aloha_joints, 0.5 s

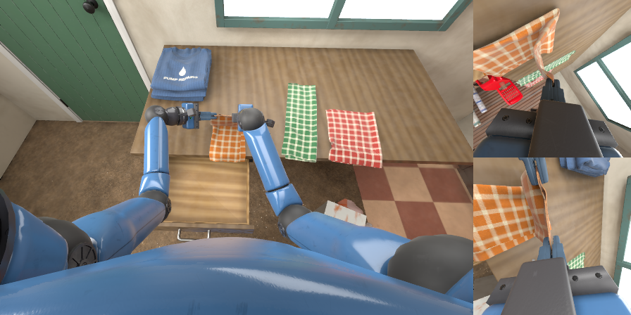R joints -25 18 94 -9 -69 -69, 640 7 933, 66 14 -73, 74 1 67, 7. L joints 10 20 79 60 -78 57, 642 124 929, 42 -79 -46, 74 1 67, 3. Torso joints 688. Base. Camera 95 3 1595, 47 2 -88, 4 -100 0
[0.177, 0.342, 1.371, 1.047, -1.361, 0.994, 0.03, -0.433, 0.306, 1.633, -0.161, -1.209, -1.208, 0.08, 0.688, 0.000, 0.000, 0.000]

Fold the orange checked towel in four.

[0.190, 0.239, 1.419, 1.071, -1.331, 0.912, 0.05, -0.470, 0.196, 1.679, -0.204, -1.129, -1.155, 0.08, 0.688, 0.000, 0.000, 0.000]
